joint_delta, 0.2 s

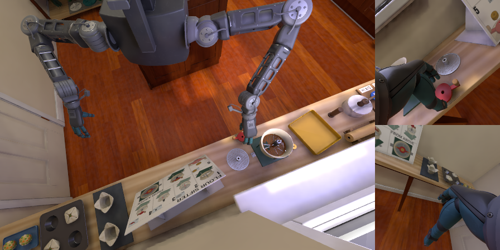R joints 89 107 -104 144 -129 53 -132, 370 -366 142, 0 0 -100, 100 0 0, 96, tips 15 -12 123, 21 106 124, 4 106 125, -13 107 122. L joints 26 104 -63 129 29 -38 82, 384 448 49, -1 -1 -100, -97 -25 1, 61, tips 15 -8 124, 24 -84 126, 6 -85 126, -10 -42 58. Torso joints 292. Base. Camera 665 244 943, -35 -10 -93, -4 99 -9

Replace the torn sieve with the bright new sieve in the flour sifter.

L511567555535616504437501t500501500i500498500m500499500r500501505 B500500500
